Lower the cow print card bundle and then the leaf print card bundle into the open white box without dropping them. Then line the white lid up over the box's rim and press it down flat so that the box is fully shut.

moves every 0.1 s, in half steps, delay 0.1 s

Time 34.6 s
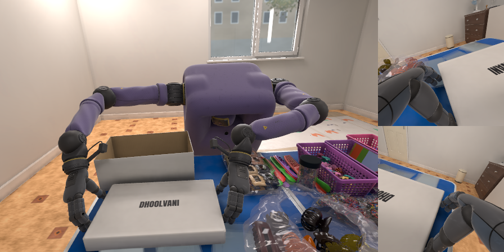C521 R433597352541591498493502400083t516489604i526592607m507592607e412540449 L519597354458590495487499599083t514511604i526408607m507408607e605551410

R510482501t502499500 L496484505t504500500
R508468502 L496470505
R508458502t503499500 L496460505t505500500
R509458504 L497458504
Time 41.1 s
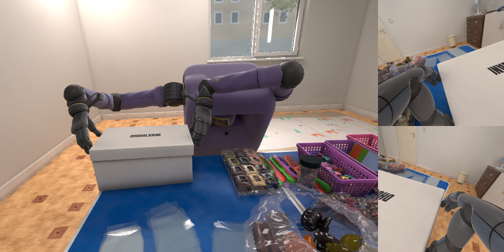C521 R416570403542591502500502400083t514490603i526592606m507592606e404556496 L500571413459591493478497597083t513508603i526408607m507408607e584520418

Rt507505501
Rt507504501 Li500503501
Rt506502501
Ri500494502
Rt508502501
Rt506502501i500494502
Rt507502500
hold
Rt506502500
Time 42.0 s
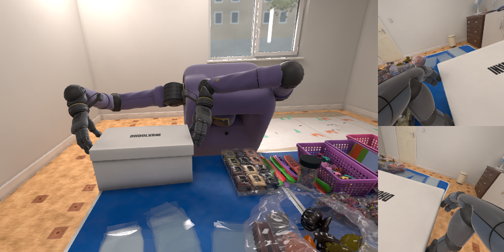C521 R416570403542591501500501400083t514492603i526592607m507592607e404556496 L500571413459591494477497597083t513508603i526408607m507408607e584520418

Rt508502501
Rt506502501
Rt508502501i500493501
hold
Rt507502501
Rt506502500 Li500503500
hold
Rt508502500
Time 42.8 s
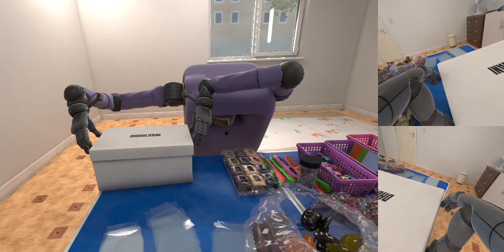C521 R416570403542591501500501400083t514492603i526592606m507592606e404556496 L500571413459591494477497597083t512508603i526408607m507408607e584520418

Rt506503501i500493502
Rt508502501 Li500503501
Rt504503501
Rt507502501
R516506505t504503501
Rt508502501
R516504505
R516492505503494505500t507502500 L490496503497502506500
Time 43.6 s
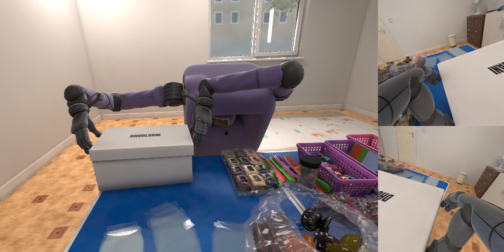C521 R416570403542591501499501400083t513492603i526592606m507592606e404556496 L500571413459591494477497597083t512508603i526408606m507408606e584520418

R518482504502494508500t508501500 L492496502497502511500
R515480503501494506500t508501500 L490496503499504510500
R514490504 L488496502498504505500
R511508503503494496500i500492502 L485496502497504499500
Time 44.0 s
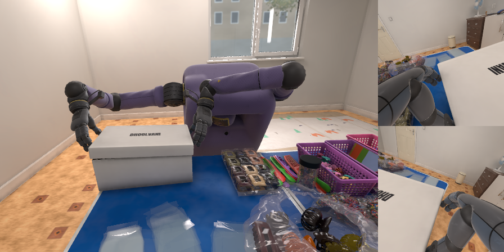C521 R416568403538592501499501400083t513492603i526593607m507593607e404555495 L500571413456589493477496597083t512508603i526408607m507408607e585521417

R511522503504494491500 L485496502500504496500e482496508
R512526505503494489500t507501501 L486496503500502496500
R515522506502494492500 L489498504498504497500
R516514505t506501500 L490500503499504498500
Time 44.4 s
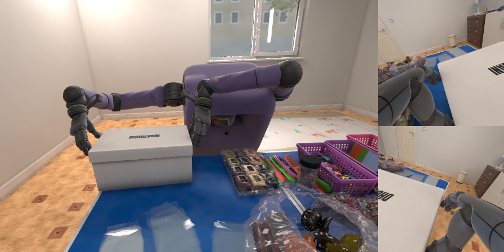C521 R415572403543590502500502400083t513493603i526593607m507593607e404556496 L500572413460591493477497597083t512508603i526408607m507408607e583520419

Rt508501500i500491501
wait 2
Rt504502500
R516498505501494497500t507502500
R516506505t504502500 L490504503
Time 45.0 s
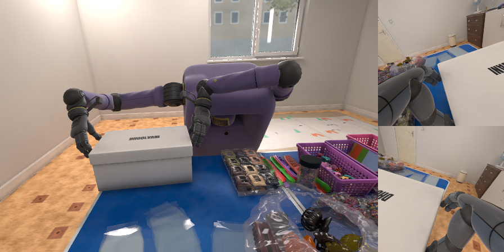C521 R415573403543590502499503400083t513492603i526592606m507592606e404556496 L500572413461592494477497597083t512508603i526408607m507408607e583520419

R516516505t507501501i500491502 L490514503t509499500e492528493
R516522505 L490520503e494538490
R515520503t506501501 L490520503e497534490
R506506503500494500500t508501500 L500506504e508530489
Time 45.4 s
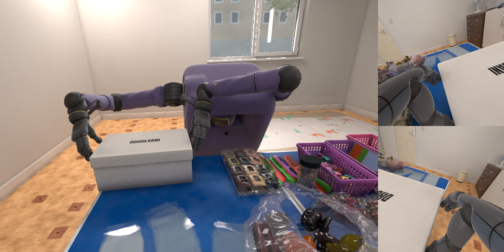C521 R415578403543590502499502400083t514493604i526592607m507592607e404556497 L500576413461592493477497597083t512508603i526408606m507408606e582525417

R494490501t503501500 L512488505497506504500e520522487
R496462500498496505500t503501500 L512460500496508505500e527496492
R505432497495500512500t504500500i500497500 L501432493494512506500t503500501i500501500e527474499
R539434483493502516500t500497501i500502499 L470436475492516507500t499503501i500499500e508484502
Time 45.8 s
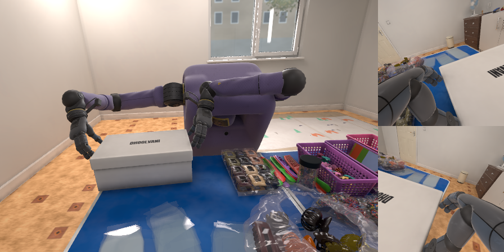C521 R414573403541591502501502400079t518493604i526588607m507588607e404556496 L501571413458591494482499598082t520507603i526409607m507409607e586526416

R573460466494504517500t500496501i500503499 L440468451490518508500t497504501e486504503
R585480459494504517500t498496500i500503499 L427490440493516508500
R582486463493502513500t501498500 L431494442493514508500t500502500
R560502476494502510500t499499500i500501500 L451506461492512507500t499501500
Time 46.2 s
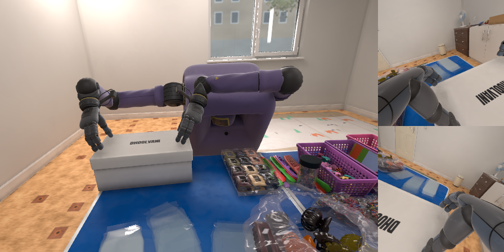C521 R428565396529596496498497400083t518490604i526591607m507591607e403552491 L488565403453588494494503600083t518510604i526408607m507408607e584525417

R533520489496502509500 L472522479494510506500e488536495
R512524498 L489526492
R504518500498500501500 L499520498498502501500
R501514502498500501500 L502514503
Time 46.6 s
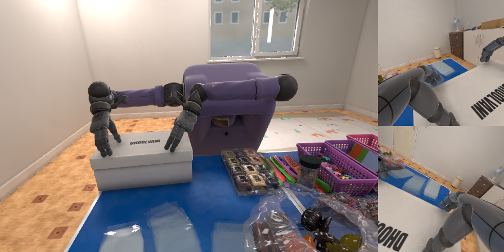C521 R435569393525597494498494400083t517489604i526592607m507592607e403550488 L482569398450587494500506600083t517511604i526408607m507408607e580531417

R502514503 L502516503
R501518502 L502522503
R499522503 L500526504
R500524504 L498526505t497499500
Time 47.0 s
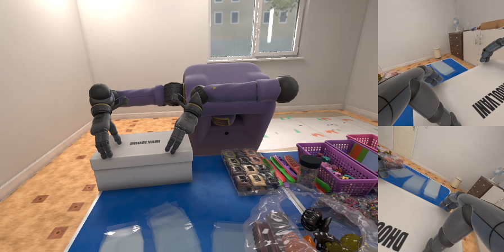C521 R435571393524597493498493400083t517487604i526592607m507592607e403550488 L483570397449586494500507600083t520512604i526408607m507408607e581532416

Rt499502501 Lt495498500
Lt493497501i500501500
Rt499503501 Lt492496501
R500524504t499504501 Lt491495501
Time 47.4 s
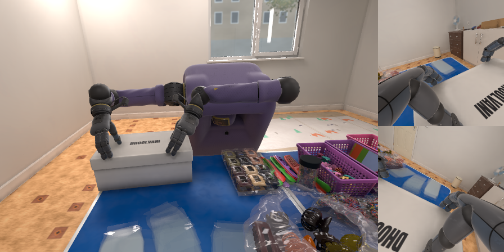C521 R435571392524597494498494400083t517487603i526592607m507592607e403550488 L483571397449586496500505600083t522514603i526407606m507407606e581533416

R500528504 L494524510t490495501m500502500
R501532506 L494530510t489494501e491524500
R501534506t499506502 Lt488493501
Lt487492501
R499534507t499507503 Lt486492501
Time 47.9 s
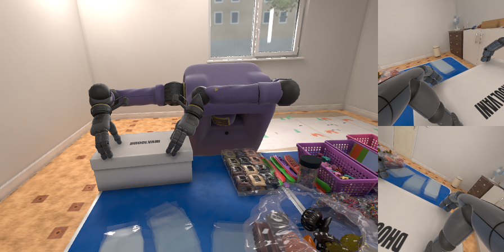C521 R435571392524597494498494400083t517486603i526592607m507592607e403550487 L483571397448586497500504600083t522514603i526407606m507407606e581535415

Lt485491502m500502501
R499532507t499508503
R499520507 L494516510t484490501m500503501
R498504505t499508503 L494500510t483489501
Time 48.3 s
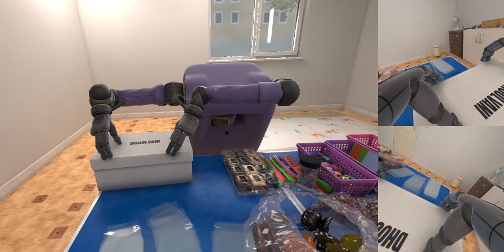C521 R435571392524597493498494400083t517487603i526592606m507592606e403550488 L483571397448586497500503600083t522514603i526407606m507407606e581535415

R498486505m500499500 L496482509t482489501
R497466504t498507502 L502466508
R494442501 L512444505t490493500
R488426500t500497499 L520428503t505503500m500501500e521452504
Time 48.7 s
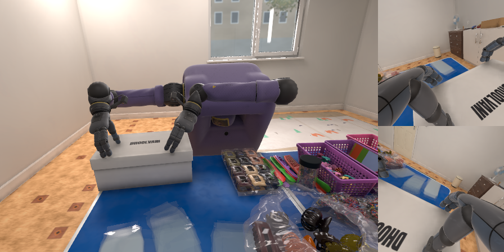C521 R434568393524597494498495400083t517494606i526592606m507592606e403550488 L482568398450587496500505600081t506505604i526408607m507408607e580533416

R484424500t501495498 L522424502t511507500m500499500e520430512
R484428500t501495498 L518430504t512507500e517426518
R488444500 L515444503e515446515
R494462501t500498500 L511462503t504502500
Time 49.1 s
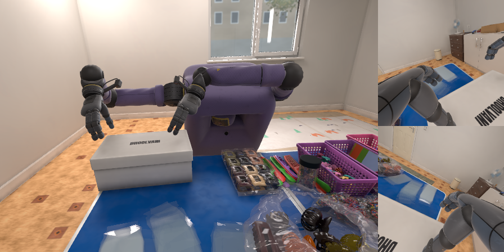C521 R431553392524597493498494400083t517491604i526592606m507592606e403547483 L486553398450587494500507600083t513509605i526408607m507408607e584519419

R497480499 L507480501
R501490502 Lt501501500
hold
R501498502
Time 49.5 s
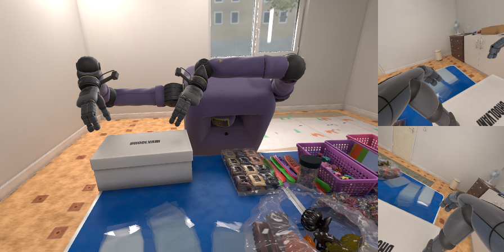C521 R430548392524597493498494400083t517489604i526592606m507592606e403546481 L488548398450587494500507600083t517510604i526408607m507408607e586515420

hold
hold
hold
R502500499 L501500502
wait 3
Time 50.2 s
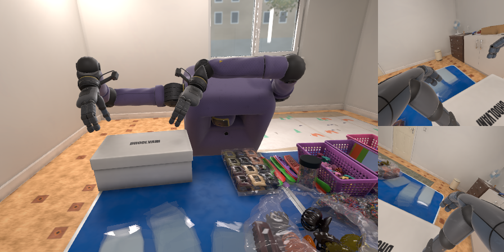C521 R429548392524597493498494400083t517489604i526592606m507592606e403546481 L487548398450587494500507600083t517511604i526408607m507408607e586515420

hold
hold
hold
hold
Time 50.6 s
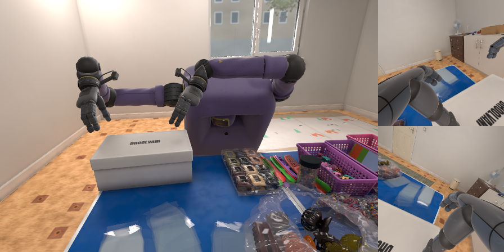C521 R429548392524597493498494400083t517489604i526592606m507592606e403546481 L487548398450587494500507600083t517511604i526408607m507408607e586515420

hold
hold
hold
hold
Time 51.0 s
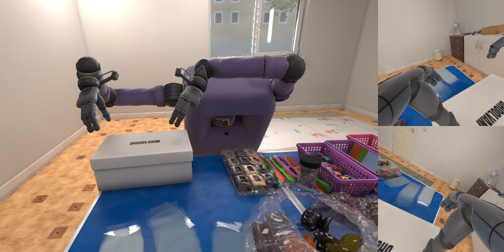C521 R429548392524597493498494400083t517489604i526592606m507592606e403546481 L487548398450587494500507600083t517511604i526408607m507408607e586516420

done
